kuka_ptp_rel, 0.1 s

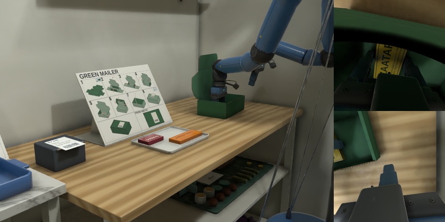R joints -3 -11 119 -1 -93 3, 416 -200 962, 26 0 -97, 0 -100 0, 0. L joints -27 21 59 0 -80 31, 500 4 840, 0 1 -100, 6 -100 -1, 68. Torso joints 816. Base. Camera -331 1520 1255, 59 -77 -24, -79 -61 0

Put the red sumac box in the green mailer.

R: PTP_REL {A1 -0.05, A2 -0.15, A3 0.21, A4 -0.03, A5 -0.01, A6 0.04}
L: PTP_REL {A1 -0.34, A2 -2.38, A3 8.23, A4 -0.72, A5 -4.36, A6 0.32}
